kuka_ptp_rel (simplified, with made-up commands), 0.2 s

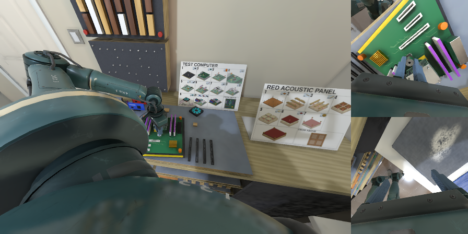R joints 100 83 -94 118 -86 95 -145, 362 -381 216, 0 0 -100, 0 -100 0, 110. L joints 23 95 -49 128 -102 67 28, 288 390 78, 0 0 -100, 15 99 0, 19. Torso joints 436. Base. Head 46 44. Camera 86 59 547, 49 52 -70, 72 -69 0

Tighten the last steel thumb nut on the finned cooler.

R: PTP_REL {A1 -0.03, A2 -0.01, A3 -0.02, A4 -0.09, A5 -0.01, A6 -0.04, A7 -0.09}
L: PTP_REL {A1 -0.55, A2 -0.47, A3 0.83, A4 0.01, A5 -0.30, A6 0.90, A7 -22.09}
L: GRIP(0.2)
